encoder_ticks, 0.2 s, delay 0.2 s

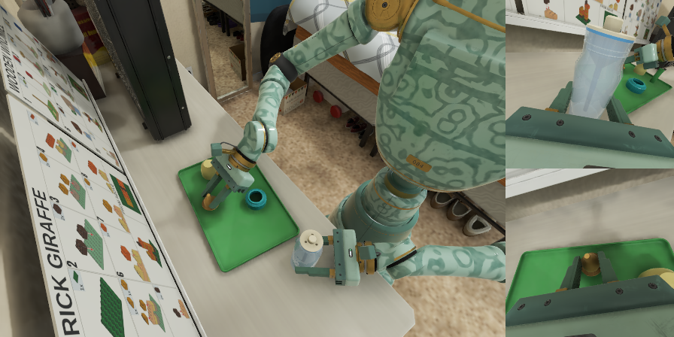R joints 24 45 -34 102 31 -71 -108, 555 -349 41, 75 -15 -64, -20 -98 0, 31. L joints 32 14 -56 83 -137 14 -19, 519 -83 50, 58 -79 -20, -80 -60 0, 56. Torso joints 475. Base. Camera 750 -9 692, -42 -40 -81, -68 73 -1
2321,2560,1667,3207,2402,1244,821,31,2410,2203,1413,2990,492,2209,1834,56,475,0,0,2048

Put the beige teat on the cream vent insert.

2368,2614,1672,3349,2567,1175,743,27,2412,2203,1409,2984,496,2204,1833,46,476,0,0,2048
